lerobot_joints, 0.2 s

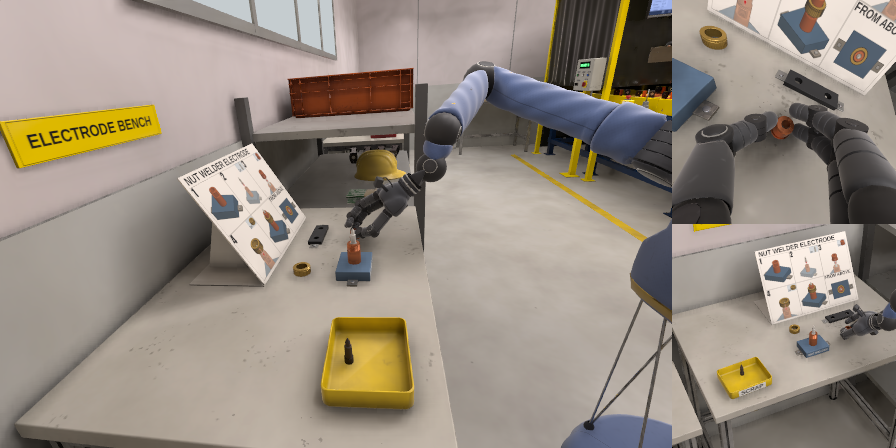R joints 123 52 -122 125 -56 -35 -134, 839 -282 40, 78 -1 -62, 20 -94 26, 16, tips 0 -20 175, 15 16 176, -15 21 178. Torso joints 456. Base. Camera 813 608 425, 8 -92 -38, -100 -6 -8
{"j1.pos": 122.9, "j2.pos": 51.7, "j3.pos": -122.0, "j4.pos": 124.6, "j5.pos": -55.5, "j6.pos": -35.2, "j7.pos": -133.9, "grip.pos": 11, "thumb_x.pos": 0.0, "thumb_y.pos": -19.9, "thumb_z.pos": 175.3, "index_x.pos": 15.2, "index_y.pos": 15.8, "index_z.pos": 175.9, "middle_x.pos": -15.2, "middle_y.pos": 21.4, "middle_z.pos": 177.5, "t1.pos": 455.6, "forward.pos": 0.0, "left.pos": 0.0, "turn_left.pos": 0.0}

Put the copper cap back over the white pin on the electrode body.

{"j1.pos": 125.8, "j2.pos": 51.6, "j3.pos": -120.5, "j4.pos": 124.5, "j5.pos": -58.5, "j6.pos": -31.8, "j7.pos": -132.6, "grip.pos": 1, "thumb_x.pos": 0.0, "thumb_y.pos": -14.9, "thumb_z.pos": 173.3, "index_x.pos": 15.2, "index_y.pos": 15.5, "index_z.pos": 175.8, "middle_x.pos": -15.2, "middle_y.pos": 15.0, "middle_z.pos": 175.7, "t1.pos": 455.0, "forward.pos": 0.0, "left.pos": 0.0, "turn_left.pos": 0.0}
